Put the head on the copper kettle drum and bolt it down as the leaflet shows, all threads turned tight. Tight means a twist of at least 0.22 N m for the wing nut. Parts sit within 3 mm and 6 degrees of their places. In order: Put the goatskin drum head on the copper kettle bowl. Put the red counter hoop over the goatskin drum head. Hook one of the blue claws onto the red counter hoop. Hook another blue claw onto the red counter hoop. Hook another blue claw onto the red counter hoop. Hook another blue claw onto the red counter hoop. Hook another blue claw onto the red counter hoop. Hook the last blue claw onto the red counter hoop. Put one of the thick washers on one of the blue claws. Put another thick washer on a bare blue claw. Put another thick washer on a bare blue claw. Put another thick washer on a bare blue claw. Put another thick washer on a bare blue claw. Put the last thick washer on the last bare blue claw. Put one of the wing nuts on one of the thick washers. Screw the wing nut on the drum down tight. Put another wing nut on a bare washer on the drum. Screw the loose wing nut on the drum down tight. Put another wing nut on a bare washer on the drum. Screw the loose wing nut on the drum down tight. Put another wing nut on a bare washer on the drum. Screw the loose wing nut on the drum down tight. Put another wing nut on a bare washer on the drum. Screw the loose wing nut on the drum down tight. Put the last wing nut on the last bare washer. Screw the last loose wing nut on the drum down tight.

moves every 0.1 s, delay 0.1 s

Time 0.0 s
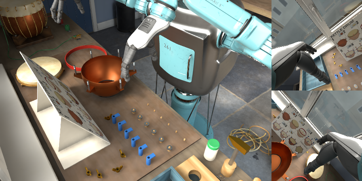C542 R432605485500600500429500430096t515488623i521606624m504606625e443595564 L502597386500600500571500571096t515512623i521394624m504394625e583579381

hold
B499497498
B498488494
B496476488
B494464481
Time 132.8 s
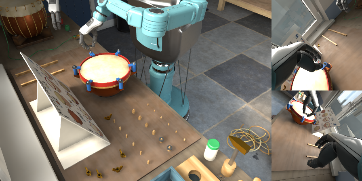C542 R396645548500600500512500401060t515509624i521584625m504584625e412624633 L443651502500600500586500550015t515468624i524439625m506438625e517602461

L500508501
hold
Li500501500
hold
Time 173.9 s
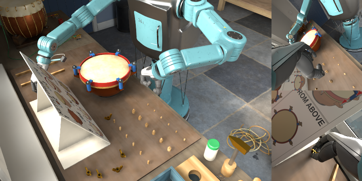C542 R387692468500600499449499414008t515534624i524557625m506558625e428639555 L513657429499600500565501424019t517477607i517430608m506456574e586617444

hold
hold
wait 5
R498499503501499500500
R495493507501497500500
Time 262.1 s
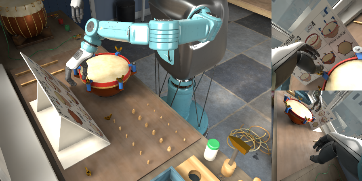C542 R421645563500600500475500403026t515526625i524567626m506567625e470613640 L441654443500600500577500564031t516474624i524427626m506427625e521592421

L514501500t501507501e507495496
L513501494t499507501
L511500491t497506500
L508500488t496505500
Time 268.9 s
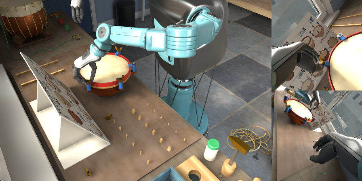C542 R421645563500600500475500403026t515526625i524567626m506567625e469614640 L448654443501600500598499519020t516471624i521436626m504437625e533592411

L499500501500533501500t495497500i500504499
L499500501500527501500t494496499i501505499
L499500500500523500500t494495499i501506499e501507498
L499500500500522500500
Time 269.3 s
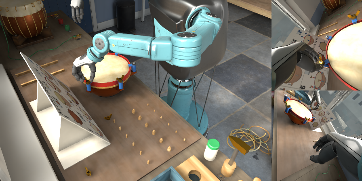C542 R421645563500600500475500403026t515526625i524567626m506567625e470614640 L448654443500600500597500475019t515471625i521436625m504437625e537597408

L499500501500522500500
L500500501500522500500t500498499i500499500
L500500501499523500500t500497497
L500500501499523500500t498495496i500500499
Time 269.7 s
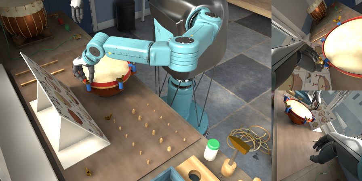C542 R421645563500600500475500403026t515526625i524567626m506567625e470614640 L448654443500600500585500447021t518472625i521435626m504437625e535601408

L500500502500523500500t493494496i501503499
L500500502500521500500t488492496i502505498
L500500502500514500500t484490497i503506498
hold
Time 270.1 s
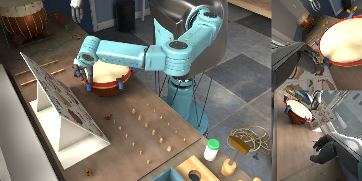C542 R421645563500600500475500403026t515526625i524567626m506567625e469614640 L447654443500600500566500425021t520471623i520435625m504437625e531606410

hold
L500499501
Lt496492498i499502501
L500499501499492500500t498496499i500501500e505493498
L501499500499476500500t499500500i500500499e513481495
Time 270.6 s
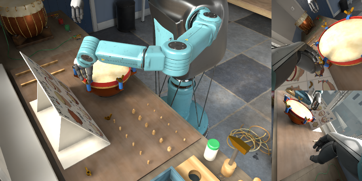C542 R421645563500600500475500403026t515526625i524567626m506567625e470614640 L448654444500600500565500424020t517471624i521436625m504437625e530607410

L501499499500464500500t500501500i501499499m500499500
L501491499500473500500t500502500i500498500m500498500
L501481499500488500500i501498500m500496500e506482501
L507477488500496500500t499502500i501498500m501497500
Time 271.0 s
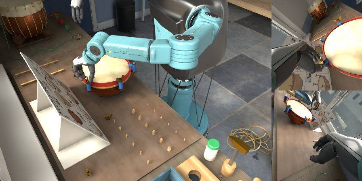C542 R421645563500600500475500403026t515526625i524567626m506567625e470614640 L448653444500600500588500453021t516472624i522435625m504436625e536599408

L516480475500496500500i502498500
L524488460500492500500
L529497450500487500500i501499501m501499500
L531505446500482500500e540504488
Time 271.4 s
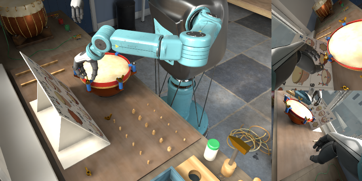C542 R421645563500600500475500403026t515526625i524567626m506567625e470614640 L453645434500600500592500461026t516473624i523433625m505433625e544596405

L531509445500480500500e539504491
L529510446500478500500
L528513446500477499500
L526515445500476499500
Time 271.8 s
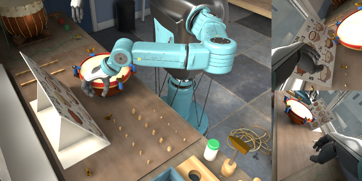C542 R421645563500600500475500403026t515526625i524567626m506567625e470613640 L466648410500600500599500489026t516473624i524432626m506432625e561599400

L525518445500476500500
L519522446500476500500
L513526446499476500500e503505499
L500532449499477500500
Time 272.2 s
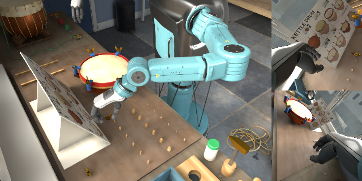C542 R421645563500600500475500403026t515526625i524567626m506567625e470613640 L475655387500600501597500524026t516473624i524432626m506432625e571604399

L487536455499479500500
L475538464500482499500
L468536472499486500500
L467531480499490501500
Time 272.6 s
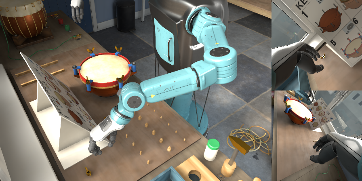C542 R421645563500600500475500403026t515526625i524567626m506567625e470614640 L471670368501600501585499552026t516473624i524432626m506432625e560606400

L470526486499493501500
L476521491
L482516495
L490510498
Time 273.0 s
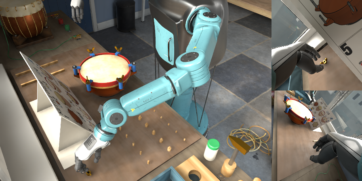C542 R421645563500600500475500403026t515526625i524567626m506567625e470613640 L459681361500600501579499562026t516473624i524432626m506432625e542613404

hold
hold
hold
hold
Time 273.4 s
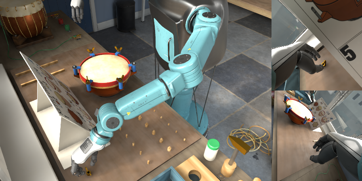C542 R421645563500600500475500403026t515526625i524567626m506567625e470613640 L457684361500600500579500561026t516473624i524432626m506432625e539615405

L499507500
L499515499
L499518499
L500515500
